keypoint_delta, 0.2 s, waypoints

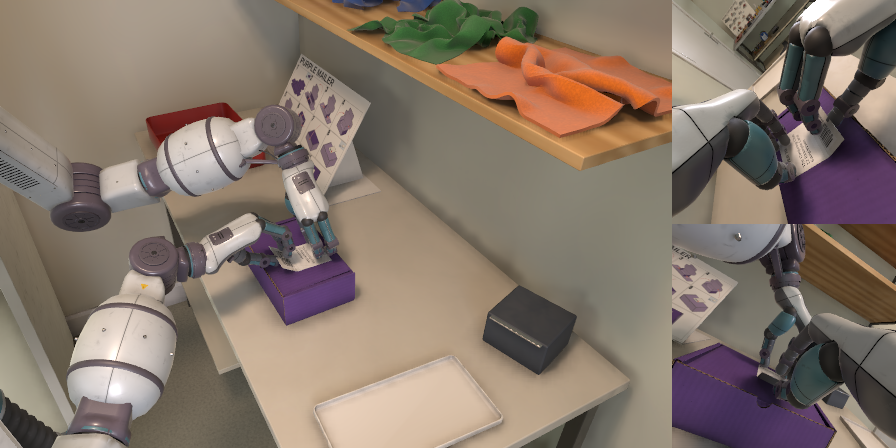R -124 674 858, 60 71 37, 65 -70 30, 11, tips 22 40 153, 30 72 154, 6 71 153. L -50 682 899, 16 98 8, -46 0 89, 29, tips 21 -33 153, 30 -82 154, 6 -83 155. Base. Camera 779, -1 58 82, 100 1 0

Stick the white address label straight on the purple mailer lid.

R500500500488512494512486505t500489500i500508501m500509501 L500505500496499505500500497t500501500i501497502m500500501
